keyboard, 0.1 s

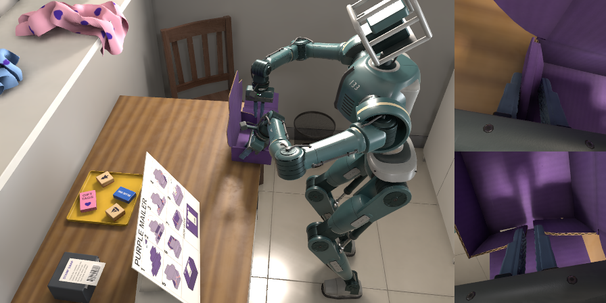R 108 1119 1439, -3 99 -12, -99 -1 17, 13. L 38 1149 1234, -53 84 11, 18 -2 98, 23. Base. Camera 2009, -1 68 73, 100 2 0

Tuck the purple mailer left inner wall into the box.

R> z4 L> s1 x10
